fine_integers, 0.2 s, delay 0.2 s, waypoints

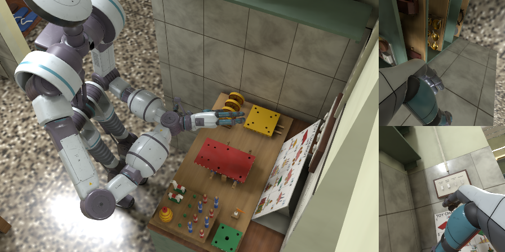R 654 72 1126, 63 69 -35, 72 -34 61, 119, tips 21 -14 152, 30 130 154, 6 130 154. L 333 276 711, -44 83 -34, -71 -9 70, 56, tips 22 -19 153, 30 -96 155, 6 -96 154. Base. Camera 899 -897 2585, -22 49 -84, 93 37 -3
65416,7179,112606,-18117,-17536,-17483,11900,2141,-1364,15190,2989,12967,15357,580,13035,15448,33317,27561,71079,-14146,20208,17100,5627,2150,-1933,15344,2959,-9571,15486,619,-9629,15448,0,0,0

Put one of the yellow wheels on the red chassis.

65186,7174,112642,-18099,-17548,-17495,11900,2124,-1353,15192,2996,12954,15362,572,13022,15453,33236,27600,71235,-14135,20181,17095,5683,2134,-1982,15343,2960,-9576,15484,620,-9637,15448,1047,170,587
